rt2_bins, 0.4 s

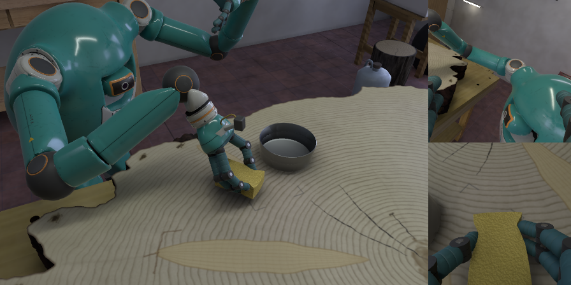R 628 -282 1031, 63 -7 -78, -12 -99 0, 42, tips 0 -30 145, 12 29 146, -12 30 147. L 357 121 1212, -40 -91 -7, -87 36 34, 126, tips 0 75 145, 12 -74 147, -12 -74 147. Camera 769 -841 1583, -28 73 -63, 93 36 0

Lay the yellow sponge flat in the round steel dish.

0 137 158 163 128 128 128 199 128 128 128 128 128 128 128 128 128 128 128 128 128 128 128 0 128 128 128 128 128 128 128 128 128
